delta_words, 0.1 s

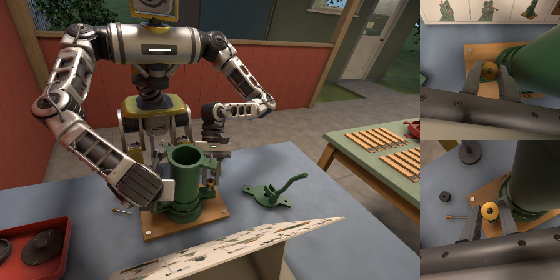R -100 464 372, -4 82 58, 100 0 6, 27. L 53 467 436, 5 82 -57, -100 0 -9, 27. Base. Camera 570, 6 58 81, 99 -11 0

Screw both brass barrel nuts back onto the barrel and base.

R down 4 tipaway 0 close 27 L right 0 close 27 B500500500
